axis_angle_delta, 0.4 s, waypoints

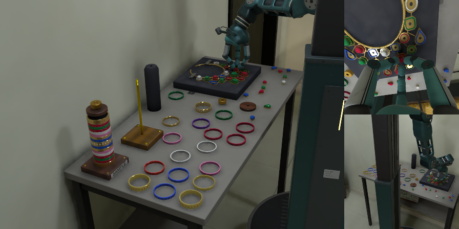R 238 358 65, 0 0 -100, 54 -84 0, 13, tips 0 -15 152, 12 7 152, -13 8 152. Base. Camera -1338 158 739, 83 25 -49, 26 -96 -5

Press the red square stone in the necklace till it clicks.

position: 0.0 0.0 -0.2; rotation: -0.10 0.08 -0.99 1.0; gripper: 0.0; thumb: 0.0 0.7 0.0; index: -0.6 -0.3 0.0; middle: 0.6 -0.4 0.0
base: 0.0 0.0 0.0
